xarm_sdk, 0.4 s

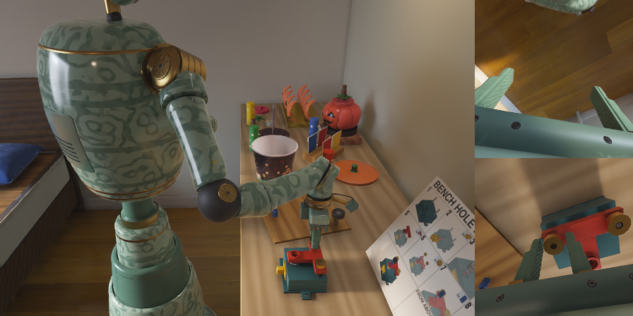R 225 -530 94, 0 0 -100, -80 -60 0, 34. L 346 40 31, 0 0 -100, 0 100 0, 110. Base. Camera -468 -922 773, 63 62 -48, 69 -72 -3
right.set_servo_cartesian([225.3, -529.5, 93.7, -180.0, 0.1, -53.1])
right.set_gripper_position(259)
left.set_servo_cartesian([345.8, 40.3, 30.9, 180.0, 0.0, 180.0])
left.set_gripper_position(850)
base.move(0.0, 0.0, 0.0)

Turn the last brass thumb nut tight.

right.set_servo_cartesian([225.6, -529.6, 94.1, -180.0, 0.2, -31.0])
right.set_gripper_position(156)
left.set_servo_cartesian([345.9, 40.5, 30.9, 180.0, 0.0, 180.0])
